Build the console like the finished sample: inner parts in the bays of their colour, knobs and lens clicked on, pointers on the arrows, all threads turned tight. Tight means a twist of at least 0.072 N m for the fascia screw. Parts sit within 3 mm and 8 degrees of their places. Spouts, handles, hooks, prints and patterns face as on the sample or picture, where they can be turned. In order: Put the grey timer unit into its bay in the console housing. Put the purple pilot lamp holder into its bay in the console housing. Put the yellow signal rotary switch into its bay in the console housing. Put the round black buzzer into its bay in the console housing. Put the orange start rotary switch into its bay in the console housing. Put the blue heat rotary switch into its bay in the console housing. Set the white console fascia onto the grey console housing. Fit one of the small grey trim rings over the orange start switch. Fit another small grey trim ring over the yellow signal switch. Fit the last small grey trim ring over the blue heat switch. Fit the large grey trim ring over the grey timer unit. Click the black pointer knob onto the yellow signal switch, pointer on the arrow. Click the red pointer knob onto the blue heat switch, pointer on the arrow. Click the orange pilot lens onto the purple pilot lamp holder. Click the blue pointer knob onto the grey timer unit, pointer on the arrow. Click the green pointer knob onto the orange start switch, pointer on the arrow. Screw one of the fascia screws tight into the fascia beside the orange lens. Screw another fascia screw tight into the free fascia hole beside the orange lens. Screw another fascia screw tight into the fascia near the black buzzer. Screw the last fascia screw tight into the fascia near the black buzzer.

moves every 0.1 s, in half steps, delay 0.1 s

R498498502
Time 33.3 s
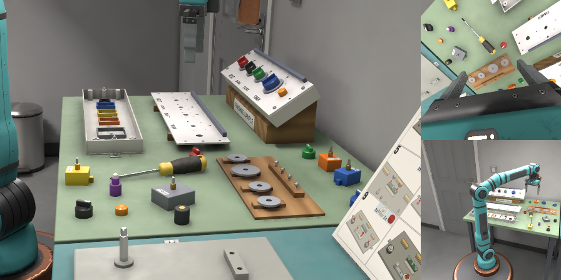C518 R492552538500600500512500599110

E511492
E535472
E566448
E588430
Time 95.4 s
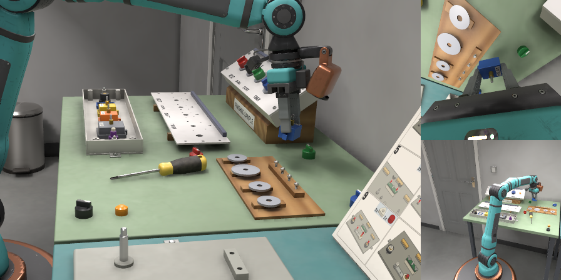C518 R538590551512599488540506592043

R363498586505442511500
R362498586506442511500
R364498586504442509500
R365498586505444507500
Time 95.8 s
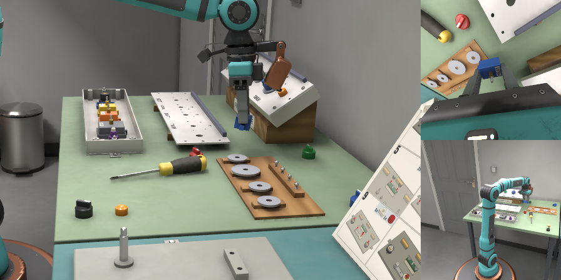C518 R514590566509599494505506600043

R366498587506442508500
R367498589508440508500
R371496597507438507500
R375496601507436506500
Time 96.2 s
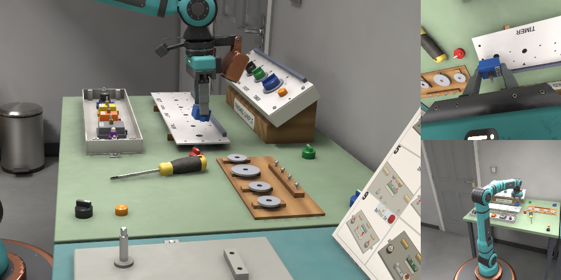C518 R491590582506600500469502595043

R379496608510434503500
R384498611510432502500
R388496616511430501500
R393496620512428501500
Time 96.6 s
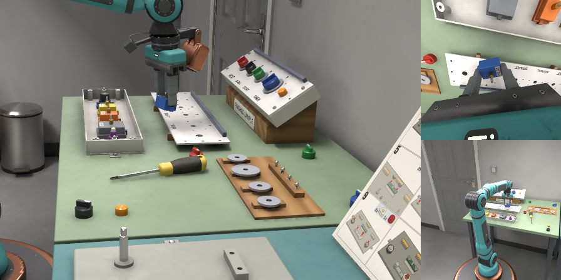C518 R470590601504600506434498575043

R397496625513426501500
R399496626513426499500
R400496628513426498500
R399496627514426497500
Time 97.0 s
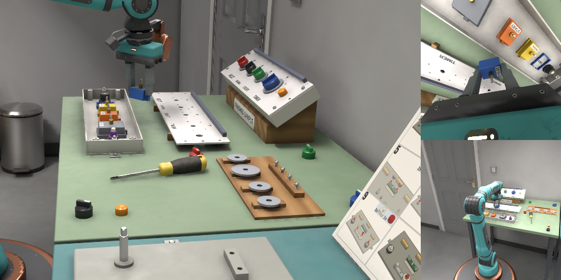C518 R453590622500599513408495538043

R400498626516428496500
R406498621517430493500
R415510608515438493500
R427524591514448495500
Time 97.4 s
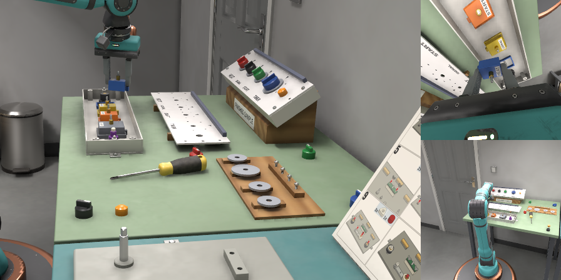C518 R438590641497598520400497501043

R450542564510464496500
R469550541506478499500
R484546520504490499500
R494532509
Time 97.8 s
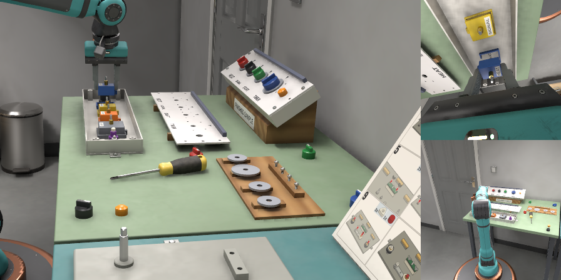C518 R429599652494597524402500479043

R497516503
hold
hold
hold
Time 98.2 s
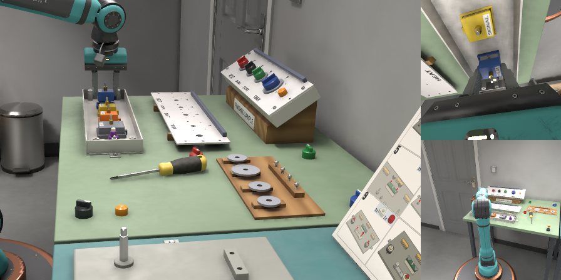C518 R429601652495597525402500479043

R498504500498500500500
R498512500
R498520500
R498522500
R498520500
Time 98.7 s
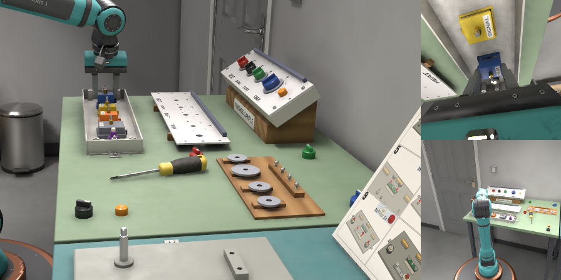C518 R429604652495597524402500479043

R498516500
hold
hold
hold
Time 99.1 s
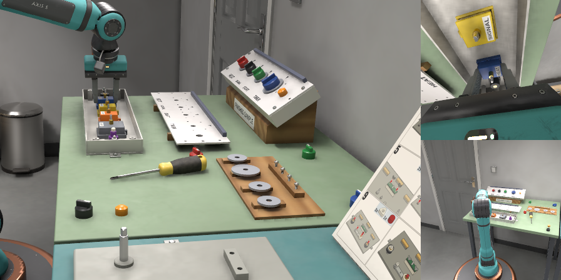C518 R429606652495597524402500479043

R498500500498500500510
hold
hold
hold
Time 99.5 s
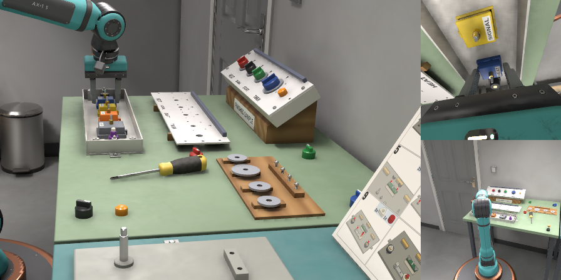C518 R429607652495597523402500479053

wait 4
R500500498
hold
hold
hold
R498484500
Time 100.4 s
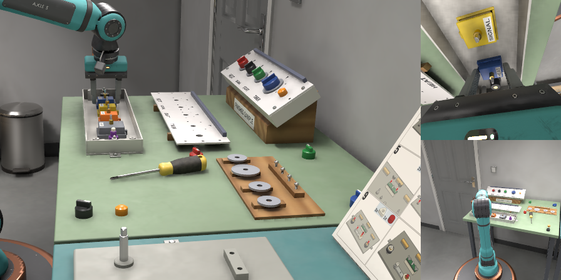C518 R429607652495597523402500479053

R498466498
R506444491
R516430481496500499500
R544438456490500498500
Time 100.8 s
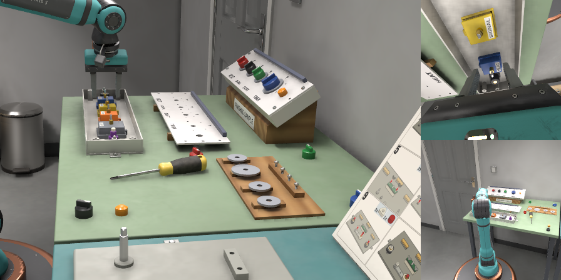C518 R430599651495597523402500479053

R574458434484500497500
R608480426482500496500
R634492431482500496475
R651498445482500496500
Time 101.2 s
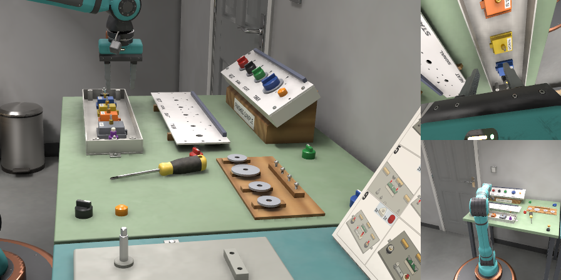C518 R447594640497599514402500478049

R659500457484500497500
R661500468486500497500
R659500474489500495500
R648502477489500495500
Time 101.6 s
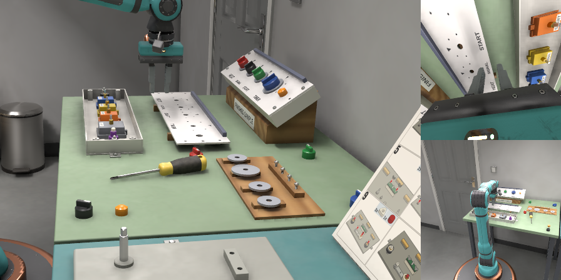C518 R475594633498600506402499479028

R633502482491500496500
R610506485493500496500
R587512488495500497500
R555518492
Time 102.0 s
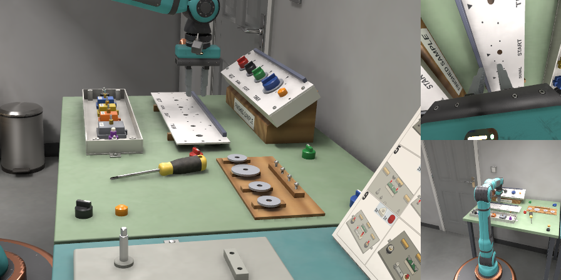C518 R496595630499600501402500479028

R529518496
R511512498498500500500
hold
hold
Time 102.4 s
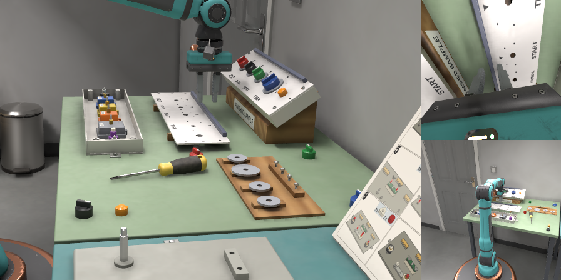C518 R500598630500600500402500479028

hold
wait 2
R498508498
R498518500
R498530500
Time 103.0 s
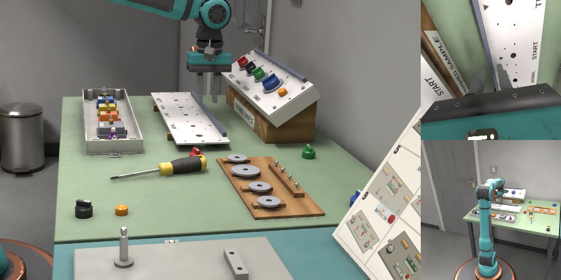C518 R500599630500600500402500479028

R496534499
R497532497
R498522498
R498512498
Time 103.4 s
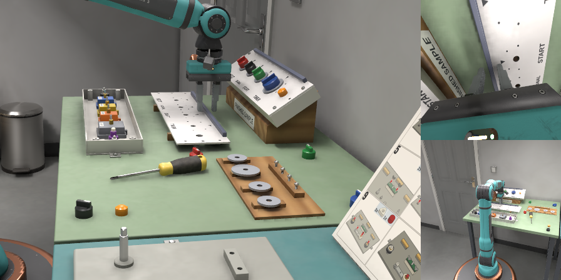C518 R500605630500600500402500479028

R498504500
hold
R498496500500500498472
hold
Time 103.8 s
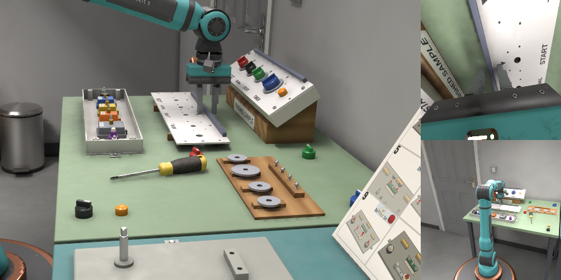C518 R500606630500600500402500479019

hold
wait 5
R497496497
hold
hold
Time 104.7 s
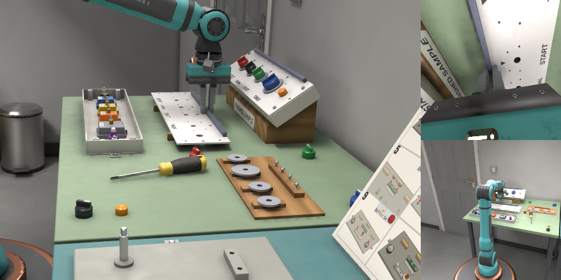C518 R500606630500600500402500479009

hold
R498482498
R495466497
R479442493
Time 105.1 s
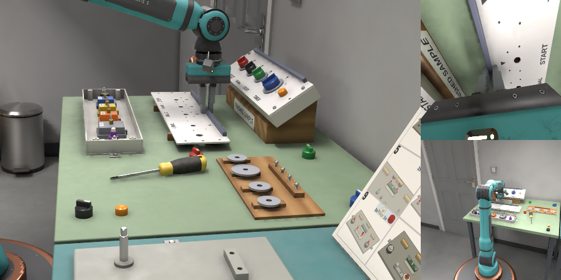C518 R500604630501600500402501479009

R453426490
R414432481
R381450474500500502500
R356472466
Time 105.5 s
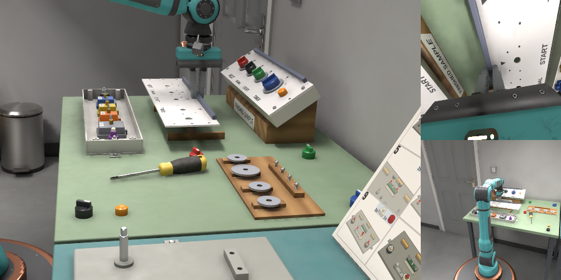C518 R487594627501600500402501479009

R350484465
R358490467
R371494470
R394500477
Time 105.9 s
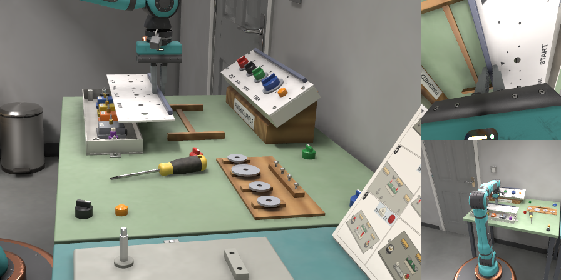C518 R465592622501600500402501479009

R416506482
R445512488
R469514491
R486510497
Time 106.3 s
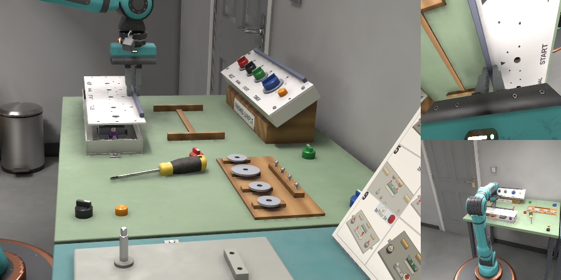C518 R451594619500600500402500479009

hold
hold
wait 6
R498506502
R498516502
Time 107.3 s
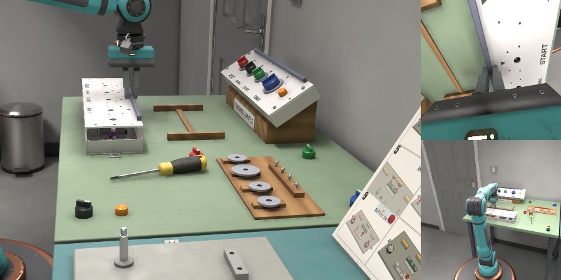C518 R451595619500600500402500479009

R498522502
R498522502
R496518499
R498516500
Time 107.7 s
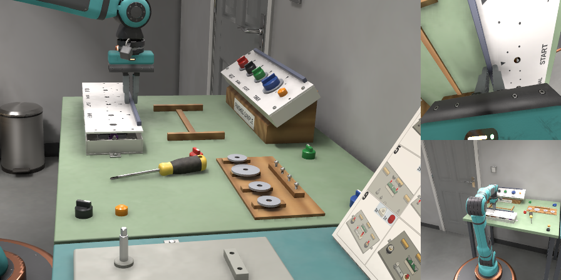C518 R451599619500600500402500479009

R498512500
R498510500
hold
hold
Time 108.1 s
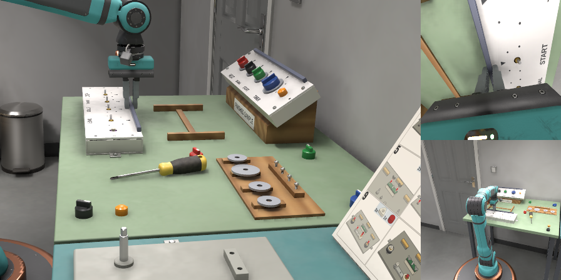C518 R451602619500600500402500479010

hold
R498500500500500500510
hold
hold
hold
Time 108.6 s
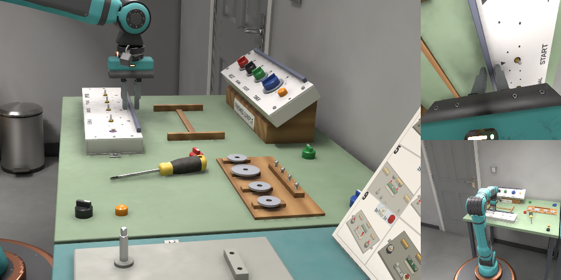C518 R451602619500600500402500479019

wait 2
R498486500
R498474498
R507462485500506500500
R520460465500512500500
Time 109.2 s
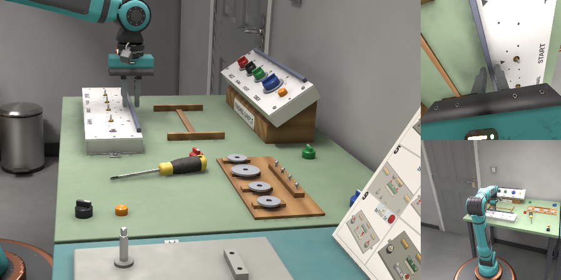C518 R451599619500600500402500479019

R541470433500524500500
R559482403500534500500
R573494378500544500500
R579498365500548500534
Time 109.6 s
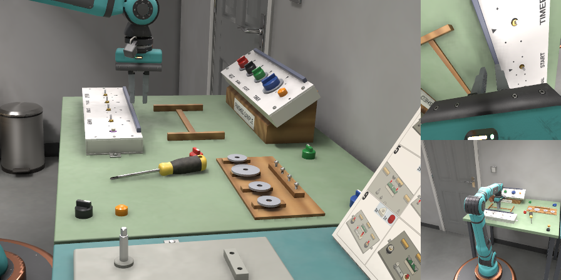C518 R460595604499600501400499497019

R582500360498550498500
R583500360498550498500
R583500361498550498500
R584500361498550498500
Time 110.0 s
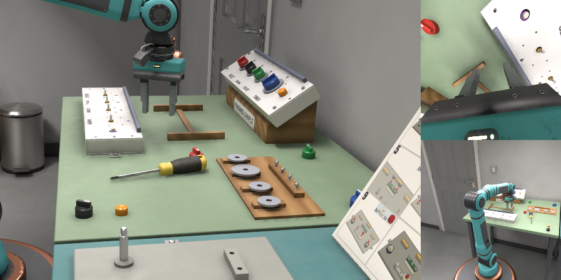C518 R475595580500600501404499527053

R583500360498550499500
R582500359497548499500
R583500359497548499500
R585500360497550499500
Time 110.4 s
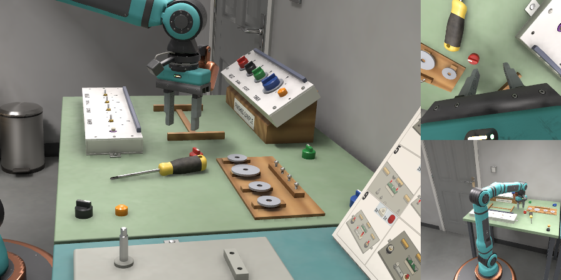C518 R488595559500600501414499551053

R584500360497550499500
R585500360497550500500
R583500362497550500500
R584500361497550500500
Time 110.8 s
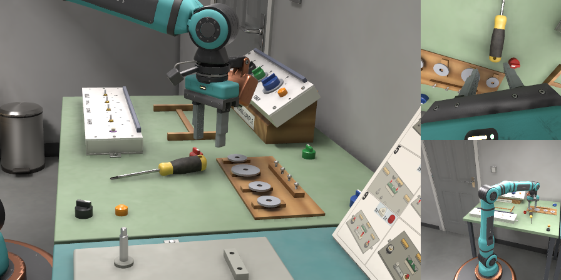C518 R505596532500600501436499577053

R584500362498550499500
R581500364498548499500
R575502375498544499500
R567502390498538499500
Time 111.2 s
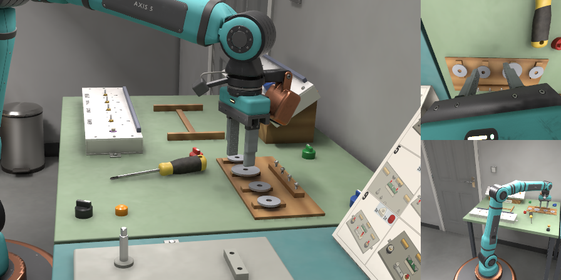C518 R517596511500600501458499591053

R555506410498532499500
R542512430498526499500
R526516456498516499500
R514518477498508499500
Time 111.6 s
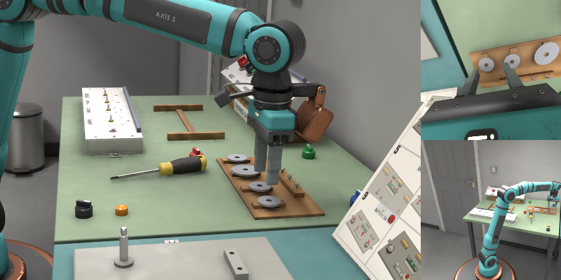C518 R527598495500600500476499597053

hold
hold
hold
R498498502
hold
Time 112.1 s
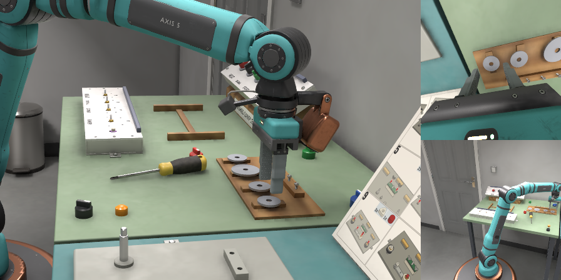C518 R528600493500600500478500598053

hold
hold
R499496504
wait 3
R499506504
R499518504
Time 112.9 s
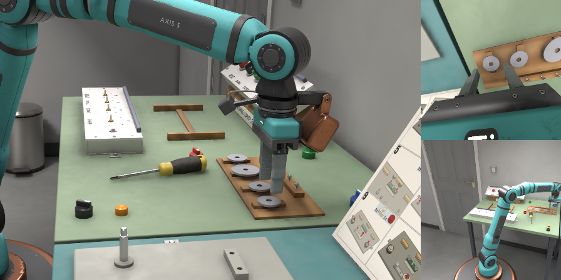C518 R528600493500600500478500598053

R499530504
R498536502
R498532502
R498522502
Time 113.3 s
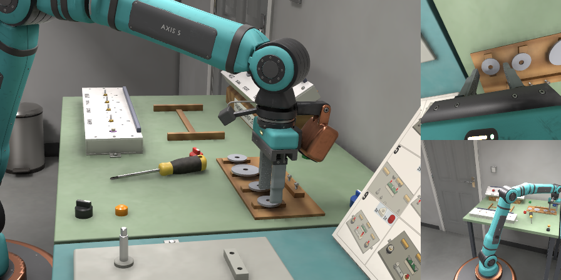C518 R528606493500600500478500598053

R500510502
hold
hold
R498496502500502500460
